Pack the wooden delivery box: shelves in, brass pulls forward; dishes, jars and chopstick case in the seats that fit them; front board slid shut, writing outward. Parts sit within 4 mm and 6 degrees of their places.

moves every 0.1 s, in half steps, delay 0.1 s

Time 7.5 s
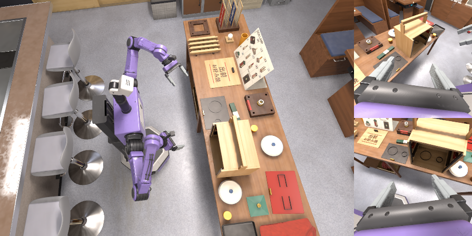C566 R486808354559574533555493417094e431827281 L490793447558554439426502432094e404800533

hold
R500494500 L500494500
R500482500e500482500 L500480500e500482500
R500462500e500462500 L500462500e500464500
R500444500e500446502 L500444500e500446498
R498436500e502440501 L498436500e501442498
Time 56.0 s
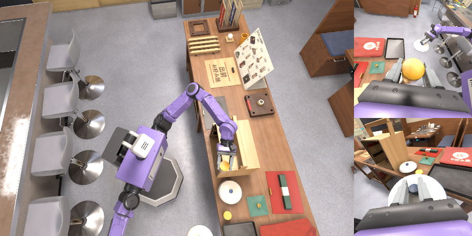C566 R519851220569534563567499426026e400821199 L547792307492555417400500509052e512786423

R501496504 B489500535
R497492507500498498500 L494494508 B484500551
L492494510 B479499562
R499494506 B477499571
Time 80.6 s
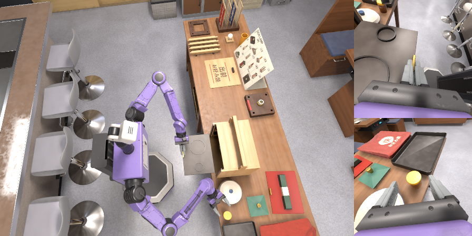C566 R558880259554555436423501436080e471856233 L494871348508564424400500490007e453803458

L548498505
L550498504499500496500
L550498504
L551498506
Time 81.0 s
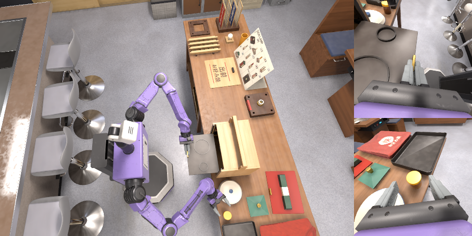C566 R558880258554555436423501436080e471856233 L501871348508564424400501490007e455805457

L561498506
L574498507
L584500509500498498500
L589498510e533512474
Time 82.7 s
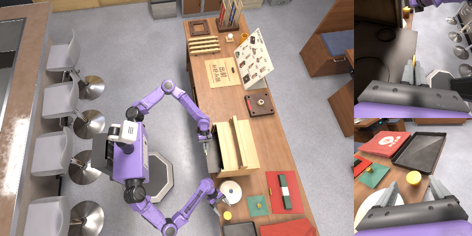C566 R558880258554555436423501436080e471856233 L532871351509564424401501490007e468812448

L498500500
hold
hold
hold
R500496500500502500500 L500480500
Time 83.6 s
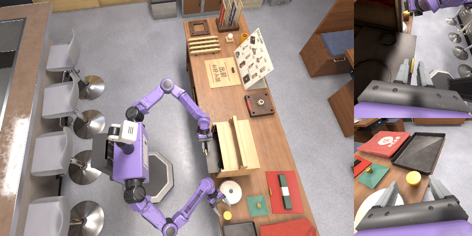C566 R558880258553555435423499437080e471855234 L531864352510564424401501488016e466809449

L461476561496470501500
L455490587494458501500
L455496605494454499500e383492577
L469498618494452499500e377502570
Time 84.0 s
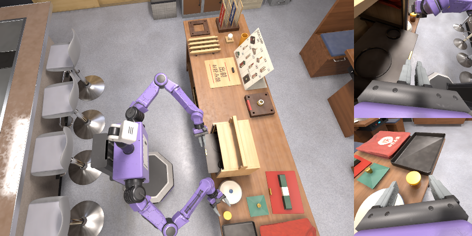C566 R558880259553555435423499437080e472855234 L526861362522563425404501472015e456806457

L481500628491452498500
L497504632491452498500
L505510632491452496500
L512514629493452496500
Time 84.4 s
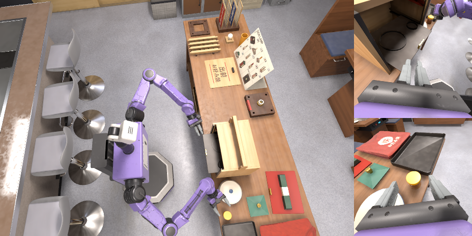C566 R558879258553555435423499437080e471855234 L523861383543559431415500447015e435809468

L514516620492454494500
L513514600494460493500
L512512575497470495500
L509508545497482497500
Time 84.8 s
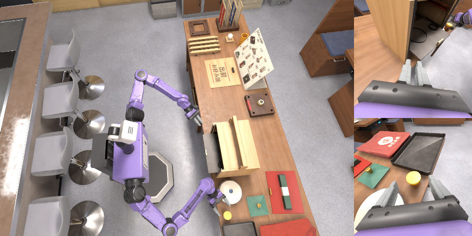C566 R558879259553555435423499437080e471855234 L525863403562553443432500426015e417820472

hold
L502502508500496500500
hold
hold
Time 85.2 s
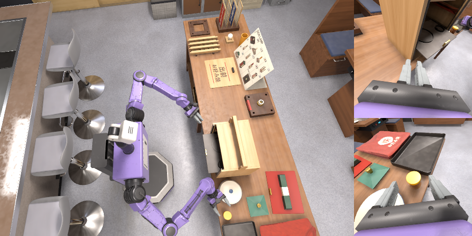C566 R558879259553555435423499437080e471855234 L525864406565553445435500424015e415821472

hold
hold
R509510487e497498497
R522524472e496496493
R535542457
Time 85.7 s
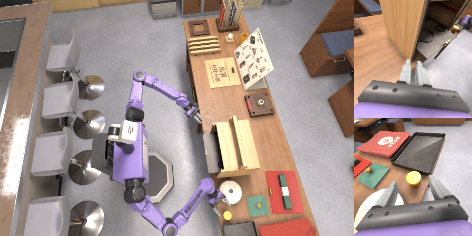C566 R559880258553555435423499437080e471855233 L525864406565553445436500424015e415821472

R539552450e493504496
R534554455501498498500e495502497
R527548467e495502497
R518536479
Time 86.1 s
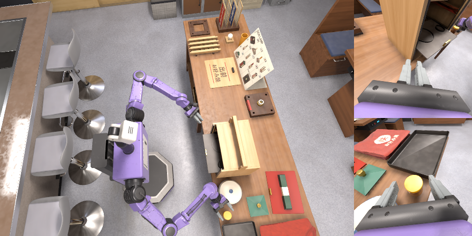C566 R564887251553555435422499437080e471855233 L526864406565553445436500424015e415821472

R509524487
R504512493500500500500
hold
hold
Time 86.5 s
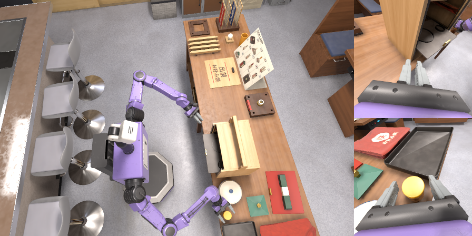C566 R567892248554554435423500436080e470856233 L525864406565553445436500424015e415821472

R500500500500500500460
hold
hold
hold
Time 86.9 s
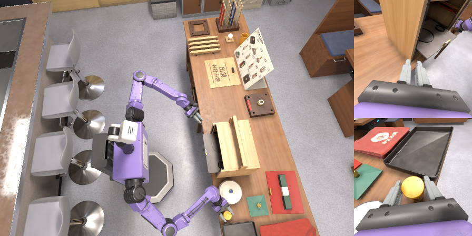C566 R567892248553554435423500436052e471856233 L525864406565553445436500424015e415821472

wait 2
R500484500
R500468502
R496454509500496500500
R487450522500492500500
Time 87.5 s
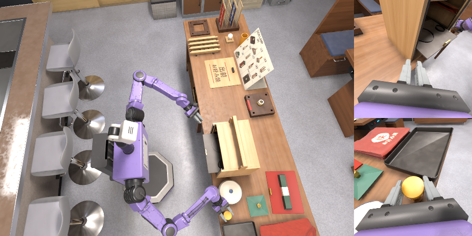C566 R567890248553555435423500436052e471854232 L526864406565553445436500424015e415821472

R473444550500482500500
R456442576500474500500
R445440597500466500500e489486480
R439440607498462499500e492488485
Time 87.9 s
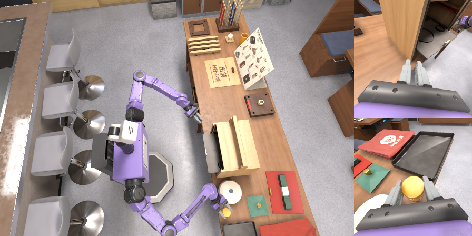C566 R563882254559555440428500430052e470852230 L526864406565553445436500424015e415821472

R438442611498462499500e496492491
R438442611500460498500
R437442614500460500500
R437442616500460500500
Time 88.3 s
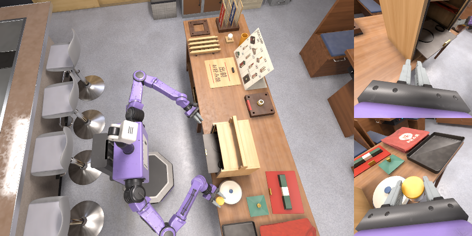C566 R552871274572554456447500415052e469849227 L526864406565553445436500424015e415821472

R437442618500460500500
R442444619500462500500e531496528
R455448624500466500500
R469456631500474500500
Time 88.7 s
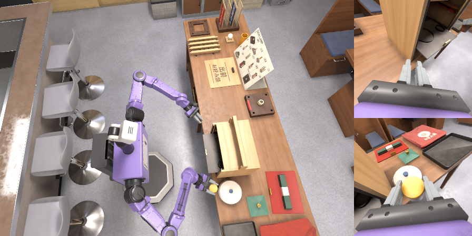C566 R543863291579554470465500406052e472848229 L525864406565553445436500424015e415821472

R487464635500482498500
R502472637500488498500
R514480636e569484617
R521484631500498500500e558486624
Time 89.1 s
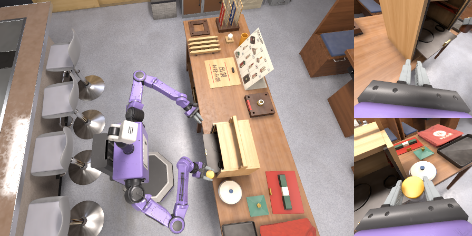C566 R540857312582553480476500403052e483846242 L526864406565553445436500424015e415821472

R520490608502502500500
R517492582
R511496547501502498500
R505498521
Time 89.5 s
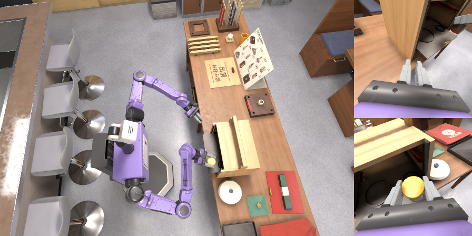C566 R543855331582553480476500403052e492843261 L526864406565553445436500423015e415821472

hold
R500498500500500500500
hold
hold
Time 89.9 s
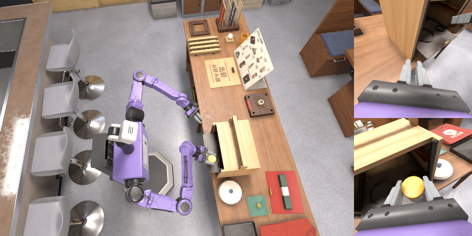C566 R544855334582553480476500403052e492843264 L525864406565553445436500424015e415821472

R516504496
R535510492500500498500
R566520482
R585526478499500496500
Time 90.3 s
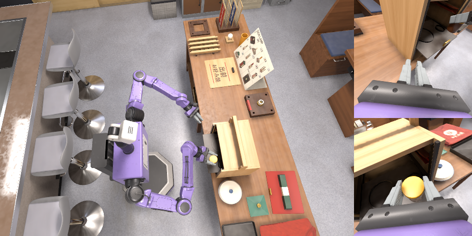C566 R548856333583553479476500403052e492845264 L525864406565553445436500424015e415821472

R587526477
R572522481e487532505
R550520486
R531518491
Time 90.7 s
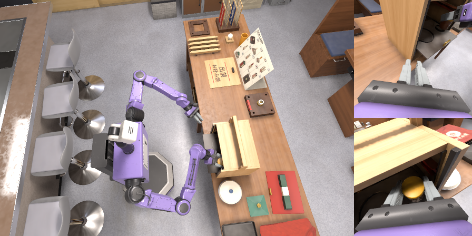C566 R561860330583552479475500403052e489851264 L526864406565553445436500424015e415821472

R516518496
R506518499
R502516500
R500514500
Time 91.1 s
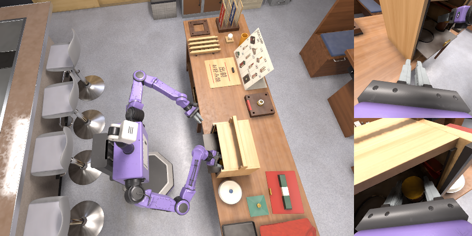C566 R563863329583551479476500403052e489852264 L526864406565553445436500424015e415821472

hold
hold
hold
R500504500498500500516
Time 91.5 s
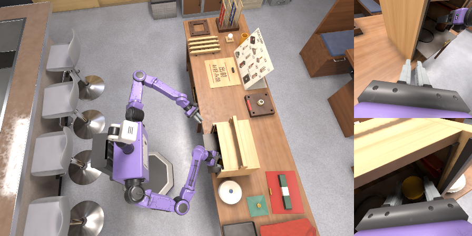C566 R563864329583551479475500403052e488853264 L525864406565553445436500424015e415821472

hold
hold
hold
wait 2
R482492504
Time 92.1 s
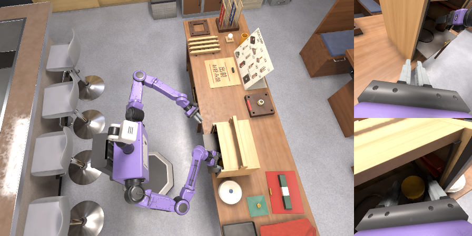C566 R563865329583551479475499403068e488853264 L525864406565553445436500424015e415821472

R465484508
R436470515
R416460520
R410460517e515464494
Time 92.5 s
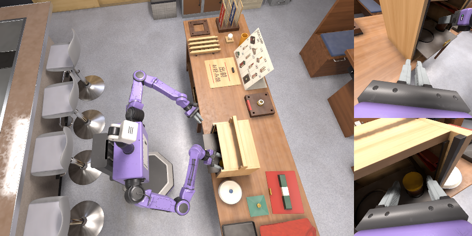C566 R557861331583551479476500403068e489852264 L526864406565553445436500424015e415821472

R415468506502498500488
R431484477502492500500
R448500445504486499500
R467516411504480499500
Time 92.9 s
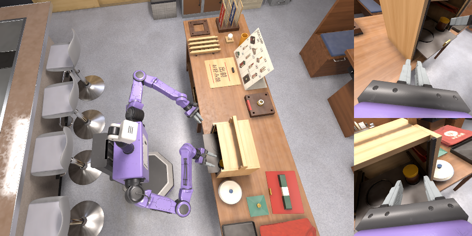C566 R543857330585550483480501402056e489847257 L525864406565553445436500424015e415821472

R482528389503478497500
R492536379503478497500e392538357
R497538375501484496500e386518365
R505538384e397498387
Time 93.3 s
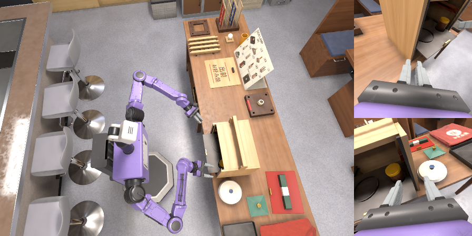C566 R540862311587550494492503400056e474854235 L525864406565553445436500424015e415821472

R518538393497498497500e415484411
R545542411e441486444
R573548425496504499500e467496473
R598552444496504499500e494510501
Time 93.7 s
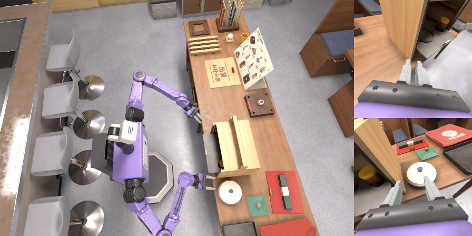C566 R546869295587548494493502400056e462852223 L525864406565553445436500424015e415821472

R607552458496504499500e511518520
R596542473498504499500
R574530484
R544516494
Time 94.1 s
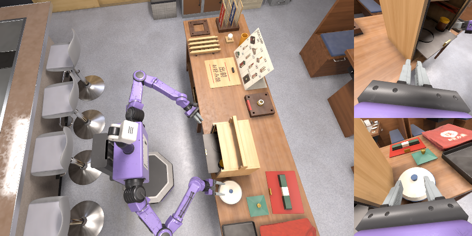C566 R561876290587548492490500400056e464854226 L526864406565553445436500424015e415821472

hold
R506502501
hold
hold
R514508499500500498500
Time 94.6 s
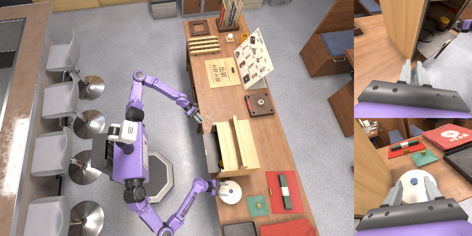C566 R565877289587548491490500401056e465855228 L525864406565553445436500424015e415821472

R533518498
R550530496
R557538497498498499500
R550542496
